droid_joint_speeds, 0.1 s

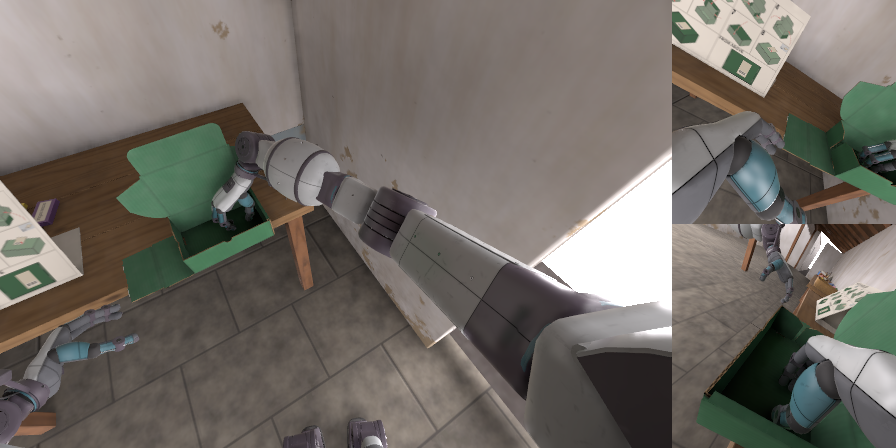R joints 62 -2 -61 49 80 -74 -77, 672 216 24, 0 1 -100, -39 92 1, 34, tips 21 31 154, 29 85 154, 5 86 155. L joints -28 21 33 113 74 -43 34, 377 477 50, 48 -71 -51, -71 -66 25, 100, tips 22 3 153, 30 -119 154, 6 -118 154. Torso joints 555. Base. Camera 115 -11 744, 57 -8 -82, -14 -99 0

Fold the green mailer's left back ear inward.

[0.00, 0.01, 0.00, 0.02, 0.00, 0.00, 0.01, 0.70, 0.000, 0.000, 0.000, 0.000, 0.000, 0.000, 0.000, 0.000, 0.000, 0.15, -0.11, -0.25, -0.32, 0.01, 0.17, -0.28, 0.15, 0.000, 0.000, 0.000, 0.000, 0.000, 0.000, 0.000, 0.000, 0.000, 0.000, 0.000, 0.000, 0.00]
